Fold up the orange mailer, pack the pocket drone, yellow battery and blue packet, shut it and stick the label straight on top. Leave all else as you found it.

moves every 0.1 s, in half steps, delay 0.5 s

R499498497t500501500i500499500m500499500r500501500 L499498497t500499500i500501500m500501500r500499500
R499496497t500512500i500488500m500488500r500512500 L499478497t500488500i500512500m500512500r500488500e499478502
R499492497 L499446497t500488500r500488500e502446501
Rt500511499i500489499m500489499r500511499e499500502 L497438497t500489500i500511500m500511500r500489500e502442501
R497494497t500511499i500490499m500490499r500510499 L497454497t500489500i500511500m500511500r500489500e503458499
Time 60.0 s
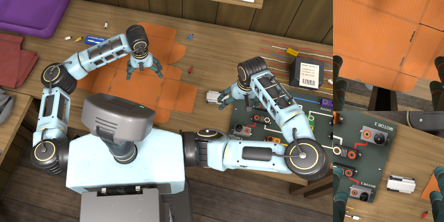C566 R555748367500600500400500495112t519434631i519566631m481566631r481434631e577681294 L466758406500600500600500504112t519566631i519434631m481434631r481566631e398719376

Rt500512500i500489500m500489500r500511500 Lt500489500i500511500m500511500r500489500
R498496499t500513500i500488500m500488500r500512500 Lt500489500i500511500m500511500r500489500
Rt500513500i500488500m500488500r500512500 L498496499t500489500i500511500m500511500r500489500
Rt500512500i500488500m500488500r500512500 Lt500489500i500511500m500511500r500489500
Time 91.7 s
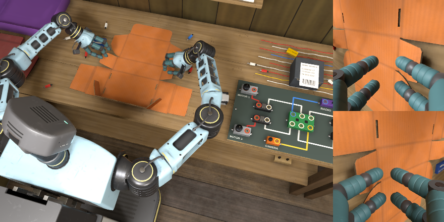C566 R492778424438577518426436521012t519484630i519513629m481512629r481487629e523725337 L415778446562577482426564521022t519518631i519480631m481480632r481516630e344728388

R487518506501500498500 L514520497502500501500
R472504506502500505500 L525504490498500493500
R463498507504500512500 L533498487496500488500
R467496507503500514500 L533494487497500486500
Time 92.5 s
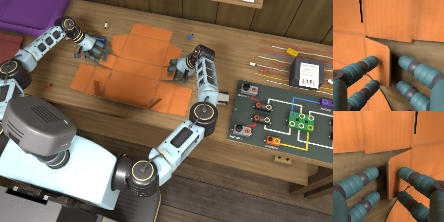C566 R496790424447583515420444523023t519480631i519520631m481520631r481480631e519728341 L413790449554583484420556523024t519520631i519480631m481480632r481520631e350731389

R497498497
hold
hold
hold
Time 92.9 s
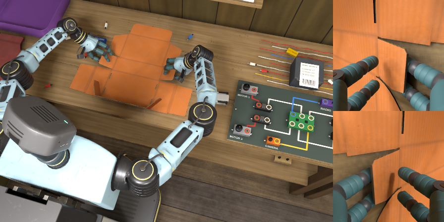C566 R492789426441579517424439522023t519480631i519520631m481520631r481480631e519729341 L417789447558579482424561522024t519520631i519480631m481480632r481520631e351732389

hold
L500498496
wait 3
Rt500505500i500495500m500495500r500505500 Lt500495500i500505500m500506500r500496501
hold
Rt500505500i500495500m500495500r500505500 Lt500495500i500506500m500506499r500496500
Rt500505500i500495500m500495500r500505500 Lt500495500i500506500m500506500r500494500
Rt500505500i500495500m500495500r500505500 Lt500495500i500505500m500506500r500494500
Rt500506500i500495500m500495500r500505500 Lt500495500i500506500m500505500r500495500
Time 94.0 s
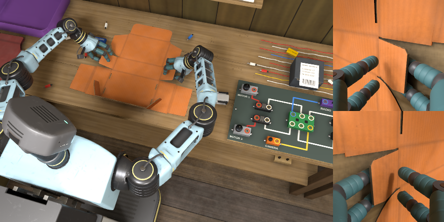C566 R492789426441579517424438522023t519480631i519520631m481520631r481480631e519729341 L417789447559579483424561522024t519520631i519480631m481480632r481520631e350732389

Rt500506500i500495500m500495500r500505500 Lt500495500i500506500m500506500r500494500
Rt500506500i500495500m500495500r500505500 Lt500495500i500506500m500506500r500494500
Rt500500499i500495500m500495500r500505500 Lt499500500i500505500m500501500r500494500
R499498497t500505497i500493497m500493497r500506497 Lt500491495i500514493m500514492r500486493
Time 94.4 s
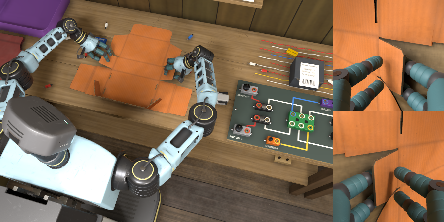C566 R492789426441579517424438522012t519486631i519514631m481514631r481486631e519729341 L417789447559579483424561522012t519514631i519486631m481487631r481515631e350732389

Rt500515492i500479489m500480489r500520489 Lt500481489i500526483m500528482r500473483
Rt500524486i500469478m500469478r500532478 Lt500475484i500535472m500536472r500464472
Rt500526484i500465474m500466474r500535474 L497498497i500534474m500534474r500465474
Lt500477486r500466474
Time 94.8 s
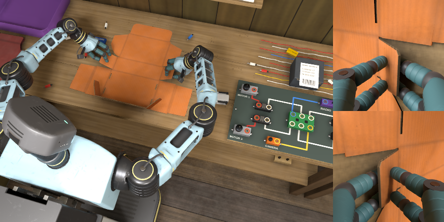C566 R492789426441579517424438521001t519492632i519509632m481509632r481491631e519729341 L417789447559579483424561522001t519509632i519492632m481492632r481510632e350732389

Ri500467475m500467476 Li500533475
Rt500524485
hold
hold
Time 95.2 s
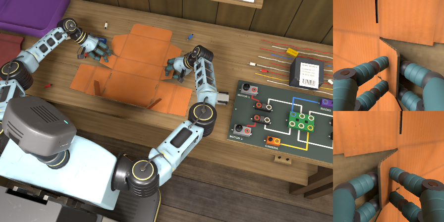C566 R491789426440578517424438521000t519493630i519507630m481506630r481493631e519729341 L417789447559579483425562522000t519507630i519494630m481494630r481507631e350732389

R500496494506492500500 L496496494506508496500
R499492491516482502500 L495492490512518490500
R499486487531468503500 L493484484523534479500
R497480480545454506500 L492478482533546470500
R498476471557444509500 L489476474545556462500t500479487i500535474m500531477r500465473
R496478466567438511500t500520487i500463474m500470478 L486478469553562458500
R495482462575432505500i500463473m500473480r500537473 L485482466561568457500t500481488i500536473m500527481r500462472
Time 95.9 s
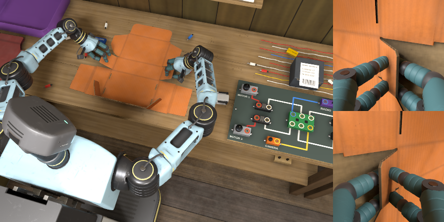C566 R491789426440578517424437519000t519494630i519507630m481506630r481493631e519730341 L417789447560578483426563524000t519507630i519494630m481495630r481508631e350733389

R495488462582426497500m500476483 L483488466572574459500i500537472m500523483
R498496465589420485500i500462472m500479486r500540471 L484496468583580463500t499481488m500520487r500459471
R498502471597416477500m500482489 L485502473593584469500m500518489
R499504476601412470500m500483491 L486506480601588470500i500538470m500516491
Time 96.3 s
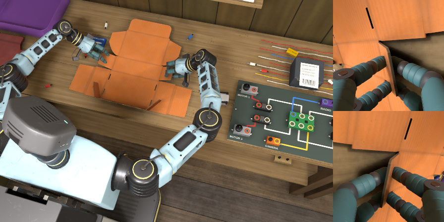C566 R491786423432570521427434484000t519497629i519510631m481502628r481490631e522731337 L416786444569570481446566552000t519505629i519491631m481499628r481511632e345734387

R499506480607410466500t499520487i500460469m500484491 L491506484607592473500
R496504483608410464500 L497504486609592473500
R492502486606410464500m500485492r500542470e499504497 L499500485609590473500i500538470m500515492r500458469
R491500486602416464500 L502498484606584476500
